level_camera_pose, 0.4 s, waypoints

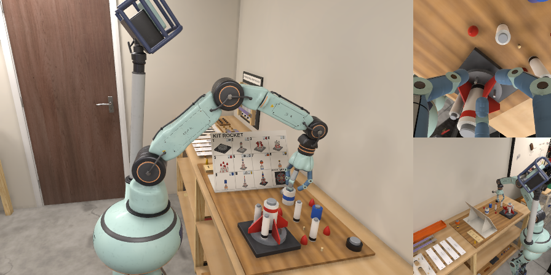R 357 544 958, -17 99 4, 40 10 -91, 38, tips 0 -27 147, 24 13 146, -24 14 146. Base. Camera 1595, 1 34 94, 100 -2 0
R589636490483599504540510409038t500500500i500500500m500500500 B500500500

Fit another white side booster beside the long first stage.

R599647494478597506526512404039
